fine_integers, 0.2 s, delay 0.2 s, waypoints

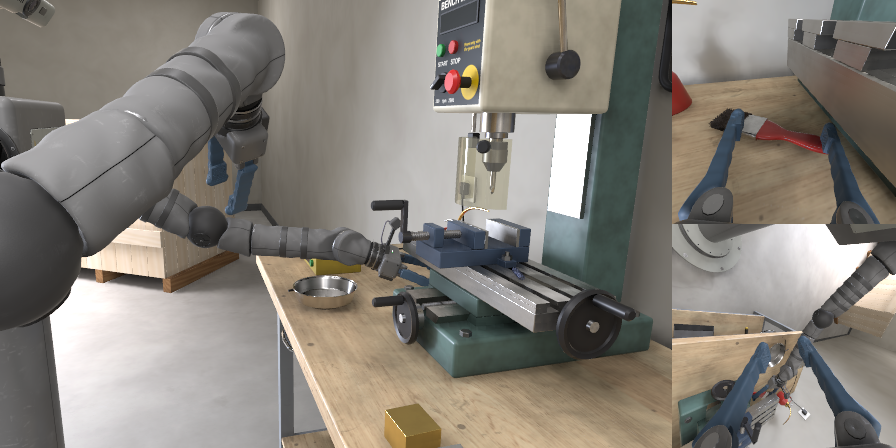R 376 -160 311, -3 70 -71, -40 64 65, 44. L 904 108 41, 91 -27 -31, -33 -94 -14, 120. Camera 320 -916 418, 28 94 -21, 96 -29 1
37612,-15997,31106,-5824,27293,11317,4444,90441,10765,4093,24207,-5346,17856,12012

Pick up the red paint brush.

37645,-16033,31083,-5825,27294,11317,4444,89183,10741,3707,25034,-5857,16605,12036
